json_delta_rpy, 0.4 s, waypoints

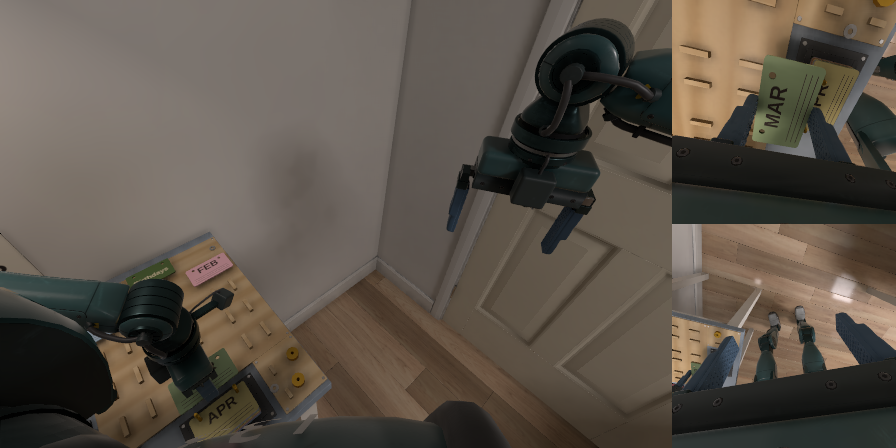R 463 -74 335, 0 0 -100, 0 -100 0, 110. L 225 312 82, 0 1 -100, -49 -87 -1, 57. Base. Head 20 43. Camera 107 28 628, 69 25 -68, 34 -94 0

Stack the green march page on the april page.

{"right": {"position": {"x": 0.3, "y": 0.1, "z": 0.2}}, "left": {"position": {"x": -25.5, "y": -46.9, "z": -6.5}, "rotation": {"roll": -0.1, "pitch": 0.1, "yaw": 0.0}, "grip": 0.45}, "head": {"pan": -0.1, "tilt": 0.0}}
